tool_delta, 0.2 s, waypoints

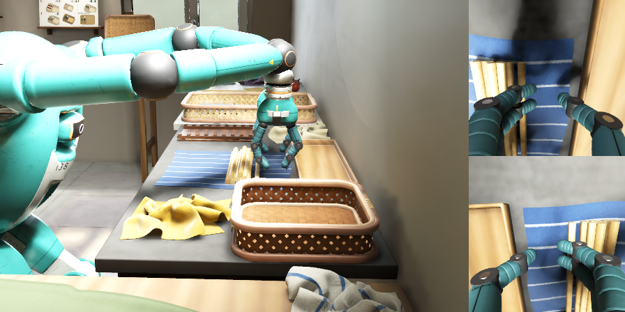R 94 346 1164, -2 100 0, -100 -2 5, 27, tips 0 -22 145, 12 22 146, -12 22 146. L 102 352 1326, -1 100 -1, 100 1 -5, 28, tips 0 23 146, 12 -22 147, -12 -21 147. Base. Camera 391, 0 27 96, 100 0 0

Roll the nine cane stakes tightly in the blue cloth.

R493497505500500500501t500499500i500500500m500500500 L503505505500500500499t500499500i500501500m500501500 B500500500
